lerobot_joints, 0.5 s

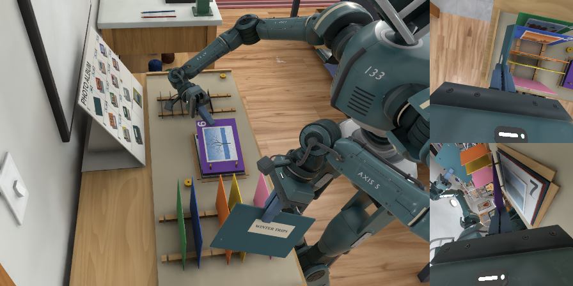R joints 66 48 -92 64 -21 86 -18, 444 -192 81, -35 90 -25, -2 -27 -96, 1. L joints 99 66 -85 123 78 -91 -131, 447 283 235, 39 9 -92, -9 -99 -14, 3. Torso joints 420. Base. Camera 698 691 884, -21 -69 -70, -97 25 5
{"right_j1.pos": 65.6, "right_j2.pos": 47.9, "right_j3.pos": -92.0, "right_j4.pos": 64.3, "right_j5.pos": -20.9, "right_j6.pos": 86.4, "right_j7.pos": -18.5, "right_grip.pos": 1, "left_j1.pos": 98.6, "left_j2.pos": 66.0, "left_j3.pos": -85.4, "left_j4.pos": 123.0, "left_j5.pos": 77.8, "left_j6.pos": -90.6, "left_j7.pos": -130.6, "left_grip.pos": 3, "t1.pos": 420.2, "forward.pos": 0.0, "left.pos": 0.0, "turn_left.pos": 0.0}

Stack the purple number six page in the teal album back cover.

{"right_j1.pos": 65.1, "right_j2.pos": 47.3, "right_j3.pos": -92.1, "right_j4.pos": 63.4, "right_j5.pos": -21.4, "right_j6.pos": 86.2, "right_j7.pos": -18.9, "right_grip.pos": 42, "left_j1.pos": 98.6, "left_j2.pos": 66.0, "left_j3.pos": -85.4, "left_j4.pos": 123.0, "left_j5.pos": 77.8, "left_j6.pos": -90.6, "left_j7.pos": -130.6, "left_grip.pos": 0, "t1.pos": 420.3, "forward.pos": 0.0, "left.pos": 0.0, "turn_left.pos": 0.0}
